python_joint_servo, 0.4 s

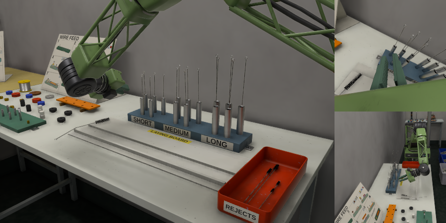R joints -8 57 75 -73 74 94, 1062 -76 911, 15 -91 -39, -76 -36 54, 14. Torso joints 562. Base. Camera 292 669 1206, 58 -74 -33, -79 -62 -1
arm.servo_j([-0.148, 0.995, 1.312, -1.280, 1.297, 1.634])
arm.gripper.move(0.014)
torso.move(0.562)
base.move(0.000, 0.000, 0.000)

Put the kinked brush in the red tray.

arm.servo_j([-0.160, 1.004, 1.255, -1.169, 1.196, 0.993])
